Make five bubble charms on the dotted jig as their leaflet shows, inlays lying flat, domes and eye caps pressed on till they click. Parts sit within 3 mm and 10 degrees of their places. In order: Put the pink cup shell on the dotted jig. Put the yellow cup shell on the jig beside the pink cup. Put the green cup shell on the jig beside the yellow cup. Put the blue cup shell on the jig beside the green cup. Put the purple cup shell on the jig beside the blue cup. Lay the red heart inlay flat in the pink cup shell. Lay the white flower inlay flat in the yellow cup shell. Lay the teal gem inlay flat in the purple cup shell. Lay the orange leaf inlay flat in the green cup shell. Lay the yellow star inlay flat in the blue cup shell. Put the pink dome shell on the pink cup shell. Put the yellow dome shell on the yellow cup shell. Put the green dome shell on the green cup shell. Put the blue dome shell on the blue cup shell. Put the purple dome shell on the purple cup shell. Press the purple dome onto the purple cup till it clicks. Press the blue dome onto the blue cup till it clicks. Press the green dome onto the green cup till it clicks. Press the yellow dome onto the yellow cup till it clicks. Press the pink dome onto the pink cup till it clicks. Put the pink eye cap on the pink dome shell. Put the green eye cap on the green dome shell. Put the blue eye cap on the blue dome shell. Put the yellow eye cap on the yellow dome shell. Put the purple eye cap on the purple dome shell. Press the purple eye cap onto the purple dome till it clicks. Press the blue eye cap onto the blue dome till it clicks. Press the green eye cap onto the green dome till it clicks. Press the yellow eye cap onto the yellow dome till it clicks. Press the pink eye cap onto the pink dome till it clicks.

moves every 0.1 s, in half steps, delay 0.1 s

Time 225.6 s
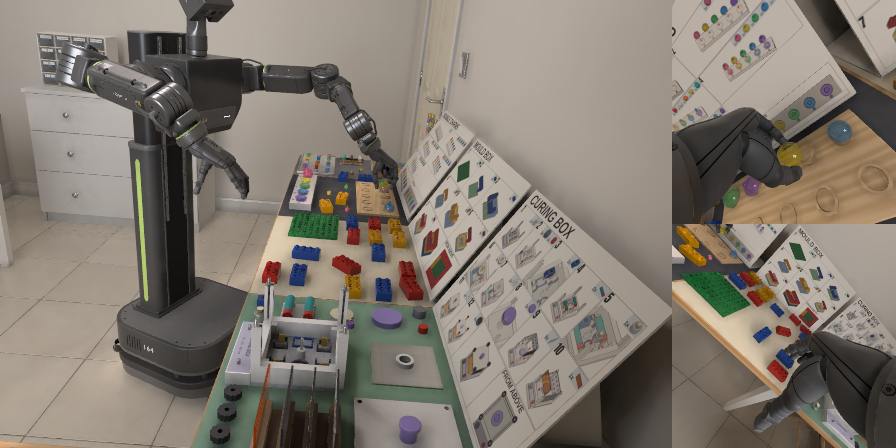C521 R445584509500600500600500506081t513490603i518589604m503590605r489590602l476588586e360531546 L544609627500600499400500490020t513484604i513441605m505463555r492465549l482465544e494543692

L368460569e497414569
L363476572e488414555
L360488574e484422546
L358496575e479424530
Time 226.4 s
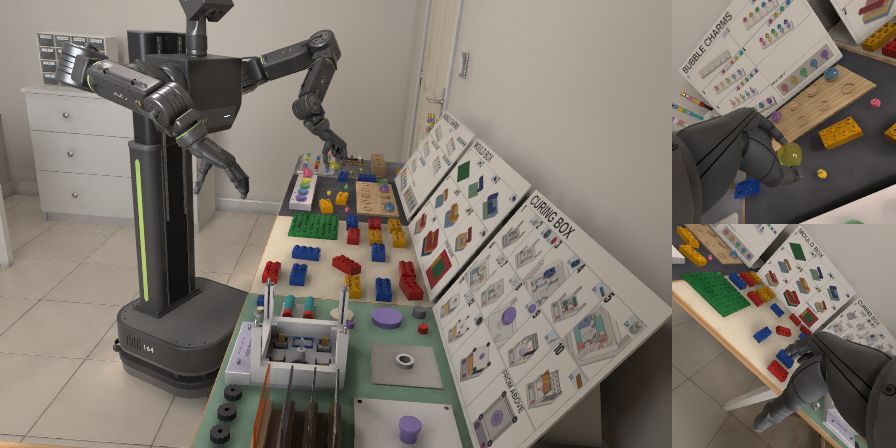C521 R444584509500600500600500506081t513490603i518589604m503590605r489590602l476588586e360531546 L504602647501600498400501491020t513484604i513441605m505463555r492465549l482465544e490518708

L382514565e475460476
L411520551
L439526535
L468528521
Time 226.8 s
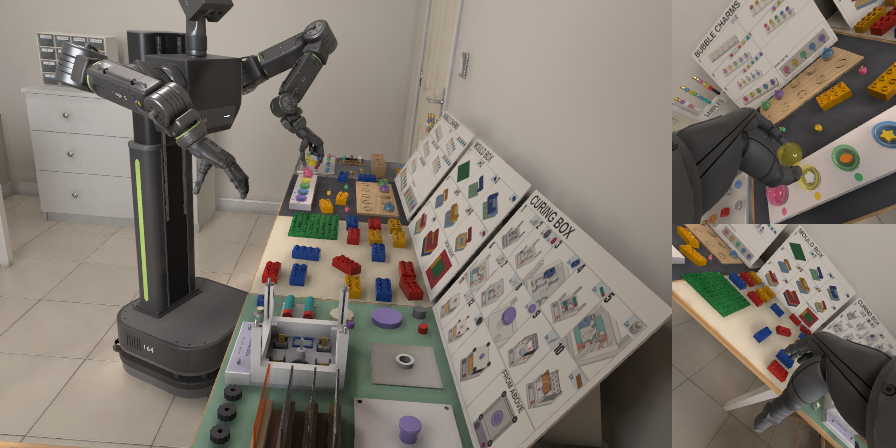C521 R444584509500600500600500506081t513490603i518589604m503590605r489590602l476588586e360531546 L486605656501600499400501491020t513484604i513441605m505463555r492465549l482465544e487511704

L483526511
L494518506
hold
hold
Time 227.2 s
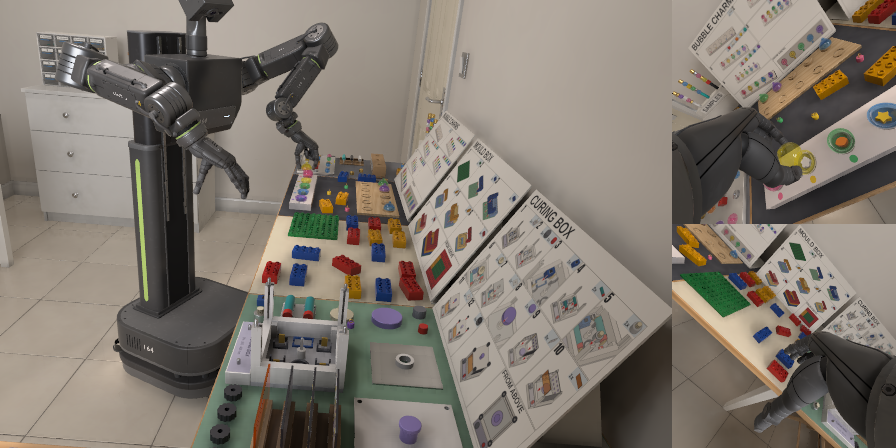C521 R445584509500600500600500506081t513490603i518589604m503590605r489590602l476588586e360531546 L484608657500600499400500490020t513484604i513441605m505463555r492465549l482465544e487513703

hold
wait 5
L501510502
L501520502
L501532502
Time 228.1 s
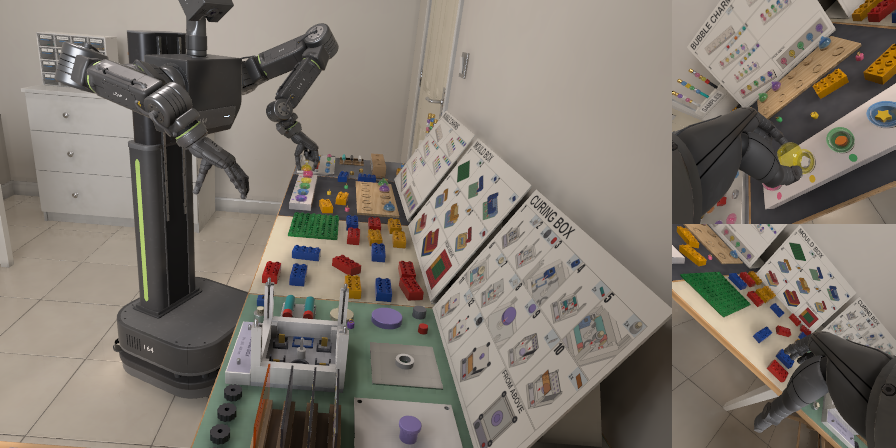C521 R444584509500600500600500506081t513490603i518589604m503590605r489590602l476588586e360531546 L484609657500600499400500490020t513484604i513441605m505463555r492465549l482465544e488513702

L501536502
L499534503
L499528503
L499520503
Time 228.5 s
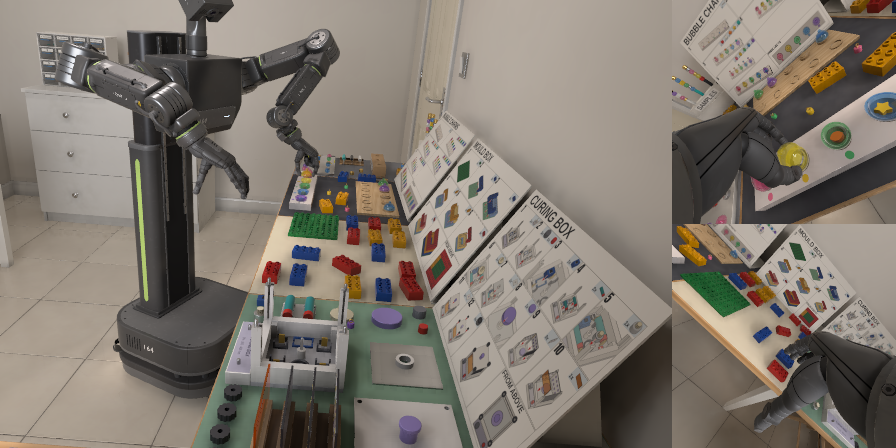C521 R445584509500600500600500506081t513490603i518589604m503590605r489590602l476588586e360531546 L484614657500600500400500490020t513484604i513441605m505463555r492465549l482465544e489517700

L498514501
Le498504487
hold
hold
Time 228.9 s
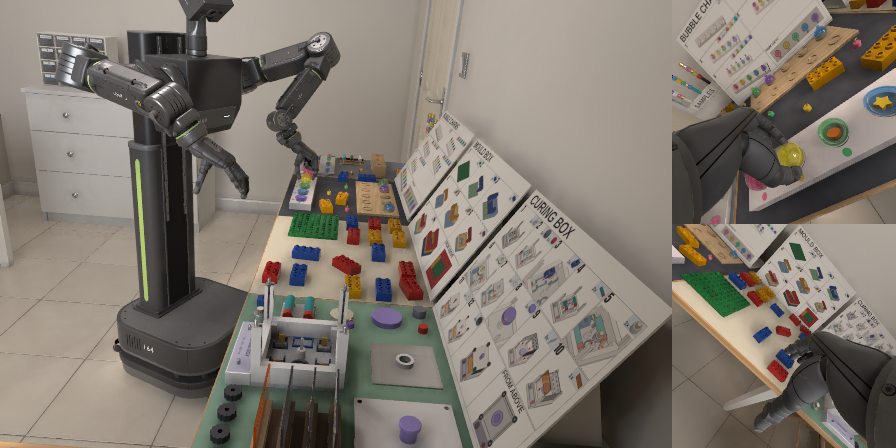C521 R445584509500600500600500506081t513490603i518589604m503590605r489590602l476588586e360531546 L484617657500600499400500490020t513484604i513441605m505463555r492465549l482465544e490520699

hold
hold
L499500503502500499500t500496500i501504500
Lt499500500i500501500
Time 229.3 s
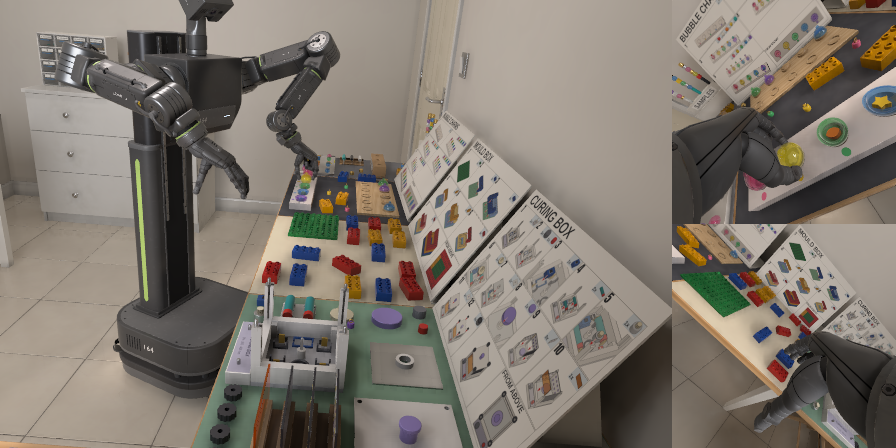C521 R445584509500600500600500506081t513490603i518589604m503590605r489590602l476588586e360531546 L484617657500600500400500490020t513484604i513440605m505463555r492465549l482465544e490519698

Lt500501500i500499500
Lt500502500i500498500
Lt501502500i500498500
Lt501503500i500497500
Lt500504500i500494500m500500503r500500502l500500501
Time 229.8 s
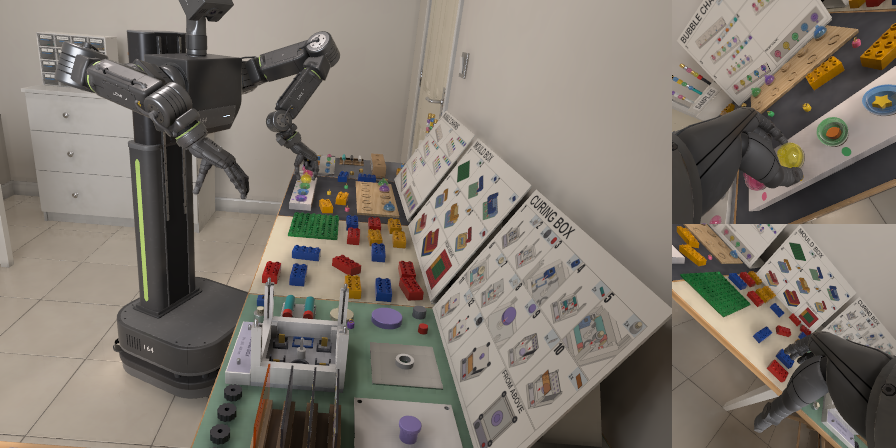C521 R445584509500600500600500506081t513490603i518589604m503590605r489590602l476588586e360531546 L484617657500600500400500490023t513486605i513438605m505463555r492465549l482465544e489519697

L499498503i500494500m500500505r500501504l500502504
Lm500501506r500500503
Lr500500503l500500502
Lm500500503l500500501
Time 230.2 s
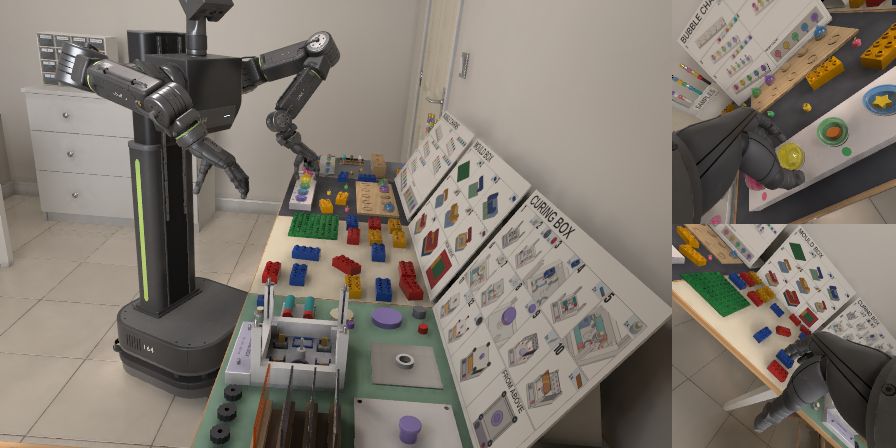C521 R445584509500600500600500506081t513490603i518589604m503590605r489590602l476588586e360531546 L484617657500600500400500490029t513490605i513432605m505463559r492466552l482467547e489519698

Lr500500502l500500501
L499492503
L499480503r500500501l501500501
L505460504498502501500
L516438506500508500500r500501501
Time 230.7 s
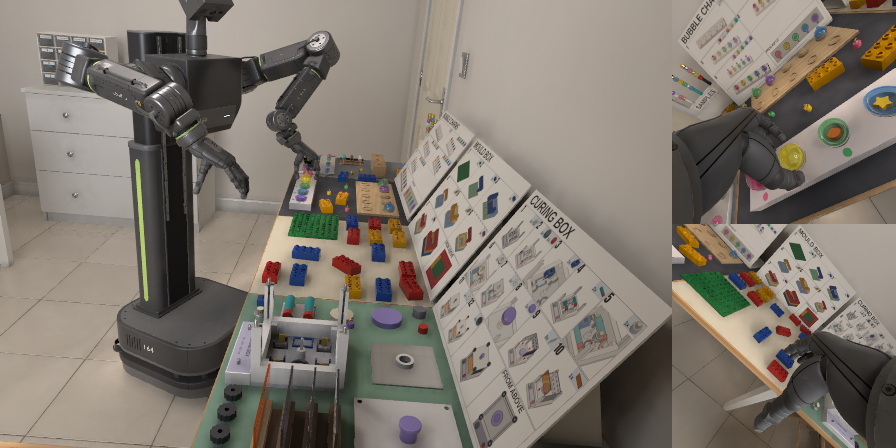C521 R445584509500600500600500506081t513490603i518589604m503590605r489590602l476588586e360531546 L484616657500600500400500490030t513490605i513432605m505463562r492466554l482467549e489518698

L543430510499514498500l500500501
L577434519499522498500e484452596
L606448524500526500500l500501501e494480619
L626462528500530500500e506518637
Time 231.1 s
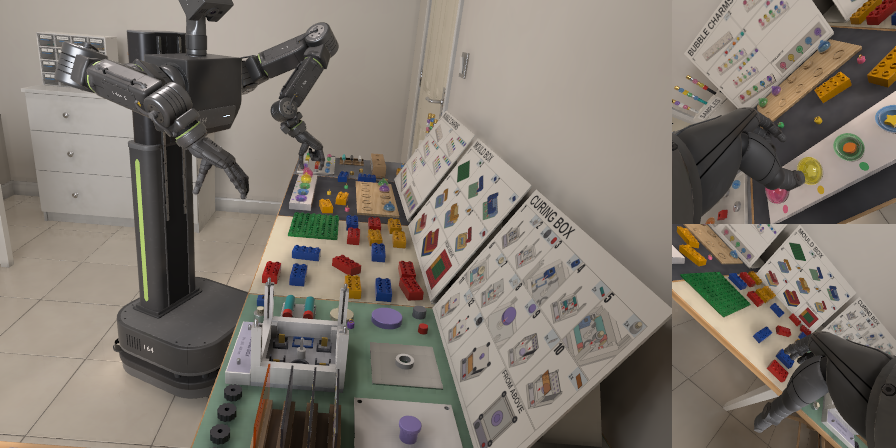C521 R444584509500600500600500506081t513490603i518589604m503590605r489590602l476588586e360531546 L489607658501600500400501496030t513490605i513432605m505463562r492467556l482467550e488512707

L635476532500530500500e514558643
L642486534499530498500e515582636
L643494536499530498500e511592619
L643496536499530498500e506596601
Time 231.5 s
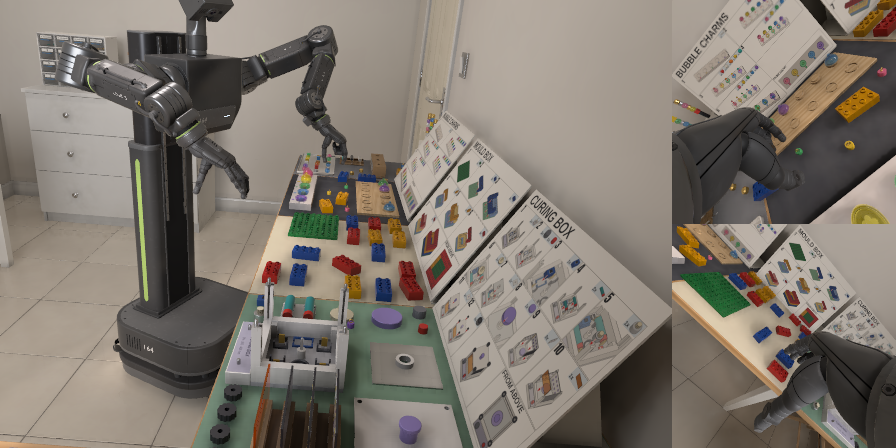C521 R445584509500600500600500506081t513490603i518589604m503590605r489590602l476588586e360531546 L508602661499600500401499512030t513490605i513432605m505463562r492467556l482467550e489516728

L643498536499532498500e503592582
L644500538499532496500e503590560
L635502536499530496500e503576538
L622506533498526497500e505552516
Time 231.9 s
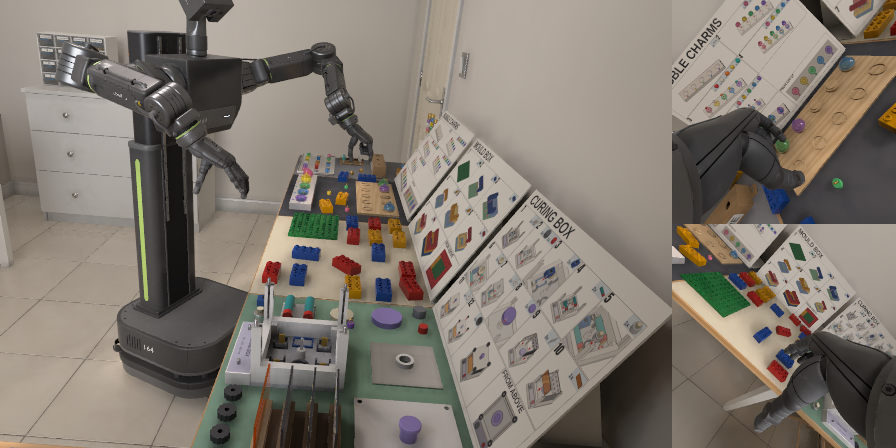C521 R445584509500600500600500506081t513490603i518589604m503590605r489590602l476588586e360531546 L533602667499600500405499530030t513490605i513432605m505463562r492467556l482468550e490533743

L597510528499520498500
L567516519499514498500
L538520511
L518520505
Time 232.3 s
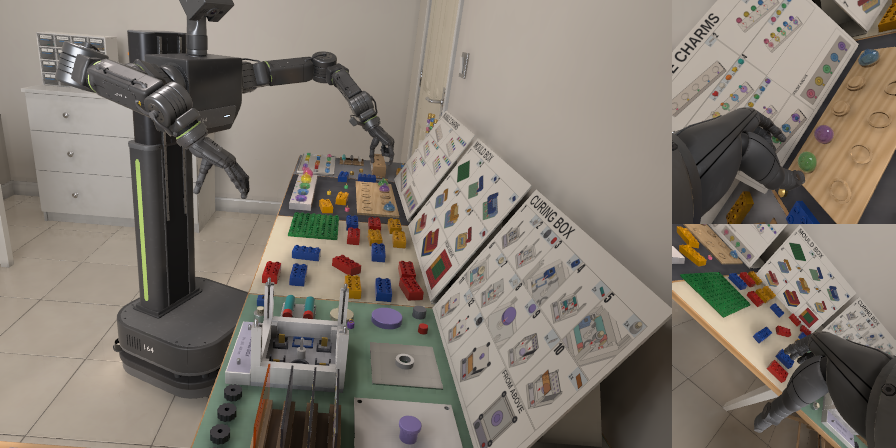C521 R445584509500600500600500506081t513490603i518589604m503590605r489590602l476588586e360531546 L547603670500600500408500540030t513490605i513432605m505463562r492467556l482468550e490536744

L506516501
hold
L500504500
hold
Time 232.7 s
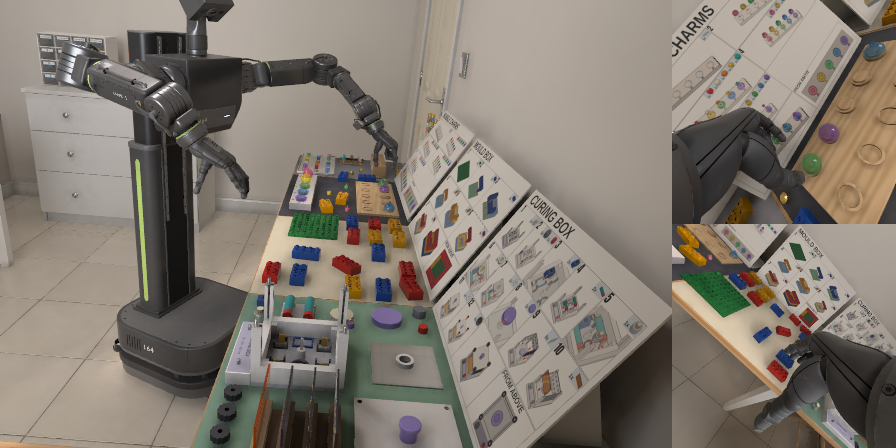C521 R445584509500600500600500506081t513490603i518589604m503590605r489590602l476588586e360531546 L549606671500600500409500541030t513490605i513432605m505463562r492467556l482468550e491538743

hold
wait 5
L498510501
L499522503498502501500
L499536503
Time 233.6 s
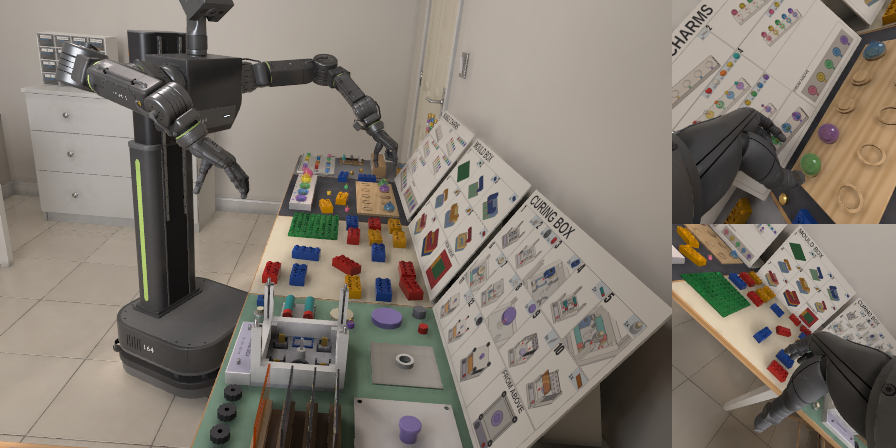C521 R445584509500600500600500506081t513490603i518589604m503590605r489590602l476588586e360531546 L549606671500600500409500541030t513490605i513432605m505463562r492467556l482468550e491538743

L499546503
L498552501
L498554501
L498548501
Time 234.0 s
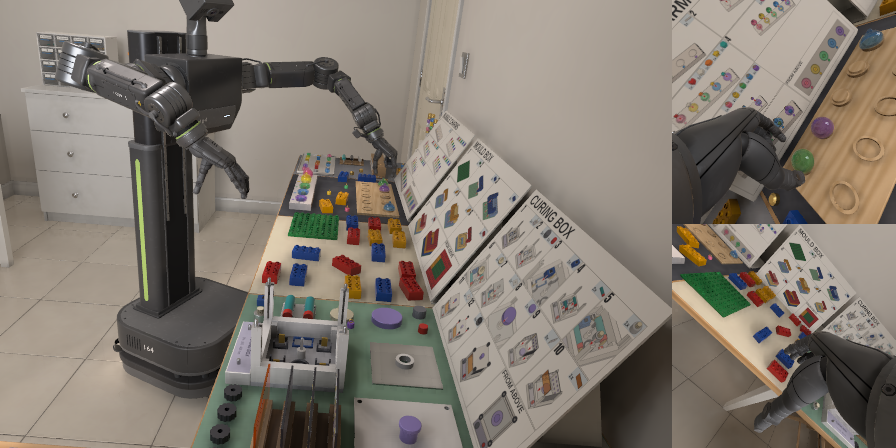C521 R445584509500600500600500506081t513490603i518589604m503590605r489590602l476588586e360531546 L549613671500600499409500542030t513490605i513432605m505463562r492467556l482468550e492541742

L498540501
L499528503
L499520503
hold
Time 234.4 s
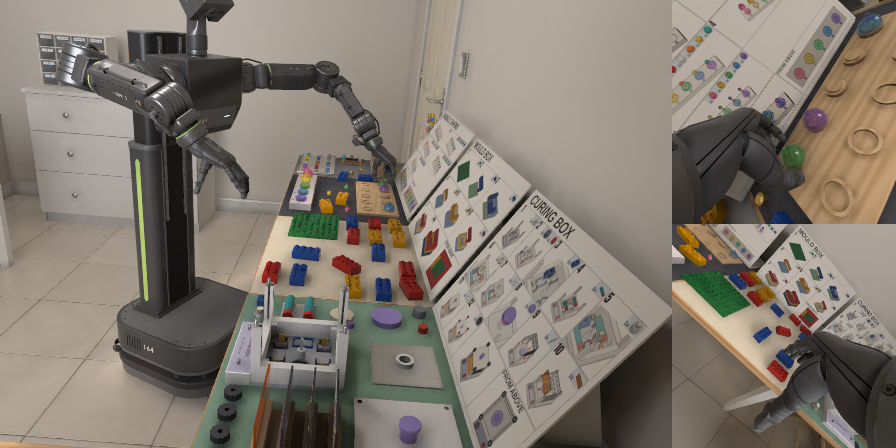C521 R445584509500600500600500506081t513490603i518589604m503590605r489590602l476588586e360531546 L549620671500600500409500542030t513490605i513432605m505463562r492467556l482468550e492544740

L498506501
hold
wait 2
Lt500495500i500505500
hold
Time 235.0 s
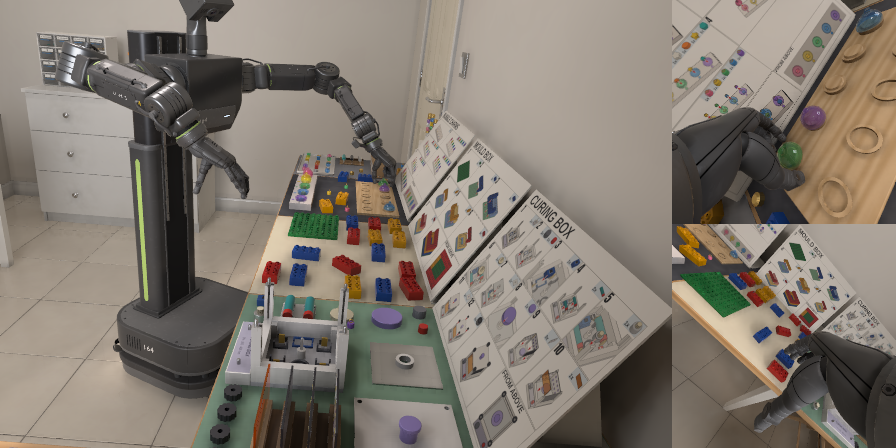C521 R445584509500600500600500506081t513490603i518589604m503590605r489590602l476588586e360531546 L549621671500600499409500542030t513490605i513432605m505463562r492467556l482468550e492545740

Lt500495500i500505500
Lt500496500i500505500
Lt500496500i500505500
Lt500496500i500505500
